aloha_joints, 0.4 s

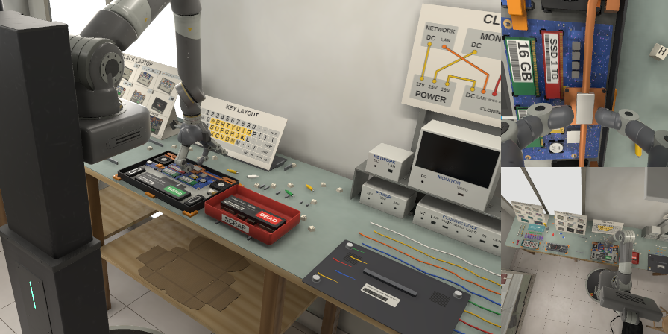R joints -9 55 5 114 -42 10 50, 524 102 31, 8 -1 -100, 100 -3 8, 24, tips 0 -25 158, 30 124 157, 0 23 160, -30 125 157. Torso joints 909. Base. Camera -566 -876 768, 74 50 -45, 59 -81 6
[-0.152, 0.960, 0.089, 1.988, -0.732, 0.180, 0.866, 0.16, 0.000, -0.025, 0.158, 0.030, 0.124, 0.157, 0.000, 0.023, 0.160, -0.030, 0.125, 0.157, 0.909, 0.000, 0.000, 0.000]

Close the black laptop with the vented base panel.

[-0.067, 0.880, 0.127, 2.045, -0.741, 0.219, 0.796, 0.16, 0.000, -0.024, 0.158, 0.030, 0.124, 0.158, 0.000, 0.023, 0.161, -0.030, 0.123, 0.158, 0.909, 0.000, 0.000, 0.000]
